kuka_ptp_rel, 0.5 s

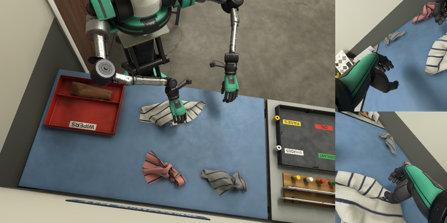R joints 88 23 -113 97 33 -65 100, 529 -12 904, 14 1 -99, 99 -2 14, 35, tips 15 22 124, 21 72 125, 4 72 125, -13 73 121, -28 74 109. L joints 44 69 -58 105 53 -33 23, 535 263 935, 20 -8 -98, -91 35 -22, 42, tips 15 -18 124, 21 -74 125, 4 -75 125, -12 -76 121, -27 -78 109. Torso joints 330. Base. Camera 848 -331 2083, -29 21 -93, 43 90 7

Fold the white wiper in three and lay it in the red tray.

R: PTP_REL {A1 -1.24, A2 3.07, A3 0.40, A4 0.90, A5 0.34, A6 -3.93, A7 3.90}
R: GRIP(35.5)
L: PTP_REL {A1 0.05, A2 -3.69, A3 -0.76, A4 1.54, A5 -12.58, A6 -7.51, A7 15.19}
L: GRIP(40.2)
L: SET_thumb({thumb_x 0.1, thumb_y -0.2, thumb_z 0.0})
L: SET_index({index_x 0.0, index_y 0.1, index_z 0.0})
L: SET_middle({middle_x 0.0, middle_y 2.2, middle_z 0.0})
